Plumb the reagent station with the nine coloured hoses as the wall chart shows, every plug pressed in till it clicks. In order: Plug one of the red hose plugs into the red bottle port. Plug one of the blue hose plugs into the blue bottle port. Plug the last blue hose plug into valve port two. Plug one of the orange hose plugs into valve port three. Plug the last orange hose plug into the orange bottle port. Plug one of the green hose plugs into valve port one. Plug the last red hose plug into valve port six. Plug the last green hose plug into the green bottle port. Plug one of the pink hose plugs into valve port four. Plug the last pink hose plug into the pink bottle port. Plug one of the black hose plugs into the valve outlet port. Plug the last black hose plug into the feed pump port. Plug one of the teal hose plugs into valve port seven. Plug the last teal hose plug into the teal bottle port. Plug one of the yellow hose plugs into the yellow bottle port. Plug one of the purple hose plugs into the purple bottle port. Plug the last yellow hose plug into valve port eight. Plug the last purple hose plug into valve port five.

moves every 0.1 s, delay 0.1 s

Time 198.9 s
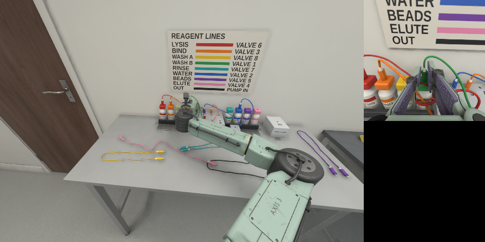C536 R510588422511516598599497489017e572577303 E506536

R500501497
R499500491
R499499484
R498498477
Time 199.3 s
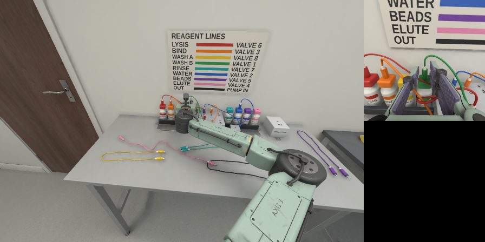C536 R510588420511516598599498489025e573577303 E506536

R498497472
R497495467496501500500
R497494463491501501500
R496491458485500502500
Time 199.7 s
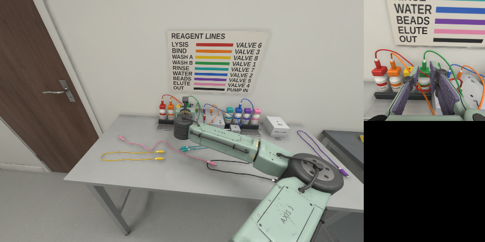C536 R509587408511519597599498489025e576576298 E506536

R495490453480500502500
R495488450477500502500
R493488450476500503520
R489488452476502507500e496468490
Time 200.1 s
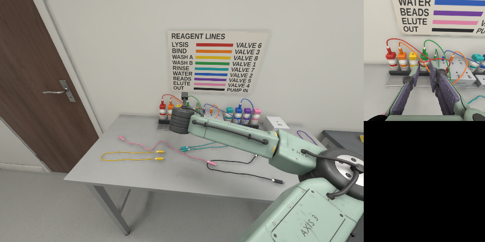C536 R507583388510545588599498489025e579563290 E506536

R482489457478506511500e492475501
R470491467482512518500e482481518
R458495477485519524500e474487533
R449501489487523526500e465490543
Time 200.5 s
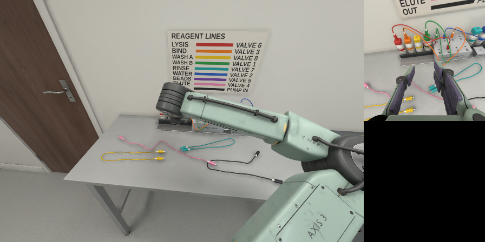C536 R498578372507569572596514477045e576552290 E506536

R445506497487526527500e459492546
R444509502488528526500e456495544
R444511504488529525500e455499541
R446512506488529522500e453503538
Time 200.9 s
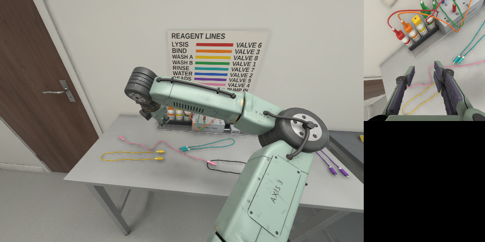C536 R475581371503582557569539440045e560549308 E506536

R447513508488530521500e454505534
R448516509488531520500e454508530
R447518510487532519500e453510527
R449520511487532517500e454513523
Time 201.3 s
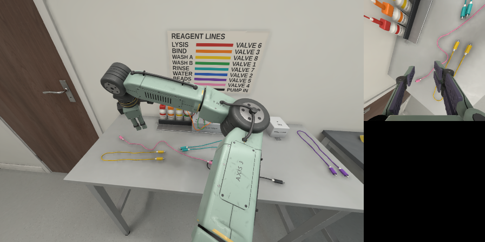C536 R453587375499591541523540412045e540551323 E506536

R450521513486533516500e452515521
R453524515486533514500e454518517
R456528517486534513500e454520515
R463531518487532511500e461521511
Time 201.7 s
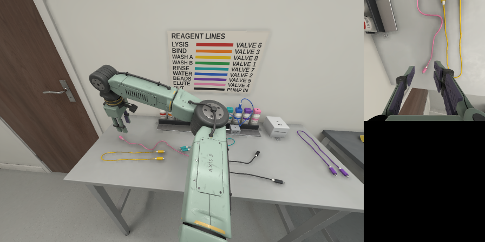C536 R433596381494597524471521407045e520556333 E506536

R471531517488529508500
R480528515490523506500
R489520511494515504500
R496512508498508503500
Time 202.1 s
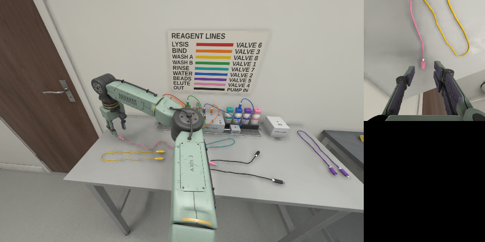C536 R422608388490599510437502422045e505565336 E506536

R499506504500503501500
hold
hold
hold
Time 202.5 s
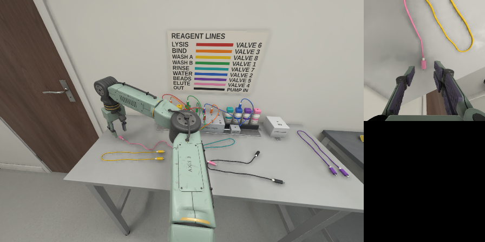C536 R421611389490599509433500425045e503567337 E506536

hold
hold
R501499501
hold
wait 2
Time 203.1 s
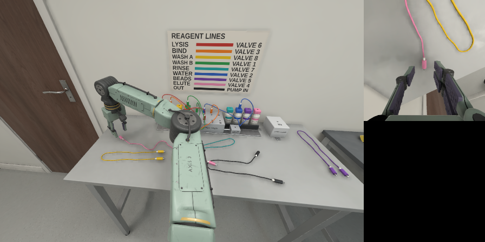C536 R421610389489599510434500425045e503567337 E506536

R500502499500500500478
R501504499
R502511499
R503516499
R502520499499499500500
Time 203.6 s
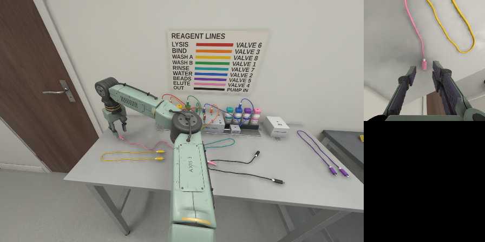C536 R422612389490599510434500425035e504568337 E506536

R502519499e504508501
R501516499e504504500
R500511500e502503500
R500507500
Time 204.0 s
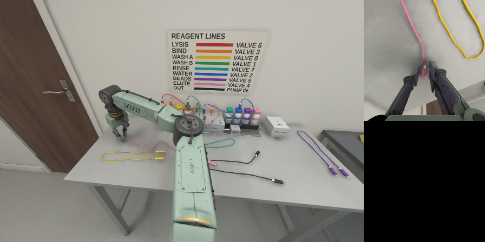C536 R423620389490599509434500425023e506572337 E506536

hold
R500501500
hold
R500500500500500500477
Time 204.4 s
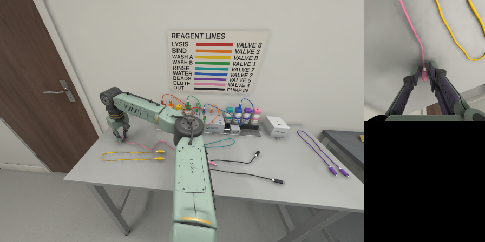C536 R422622389489599509434500425023e506572337 E506536

R500500500
hold
hold
hold
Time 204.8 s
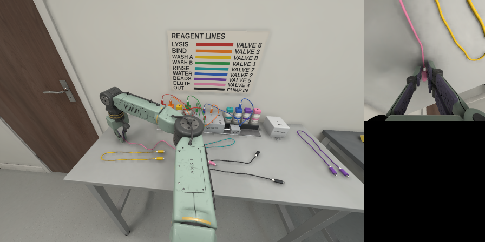C536 R422622389489599509434500425013e506572337 E506536

hold
R500499500
R500497500
R500491500
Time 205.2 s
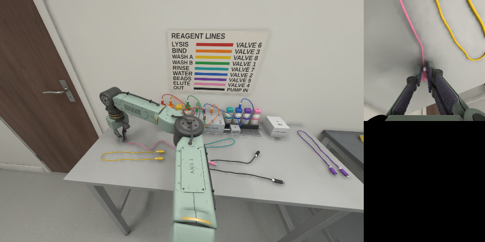C536 R422622389489599509434500425013e506572337 E506536

R500483500
R500477500
R500475500
R500478500
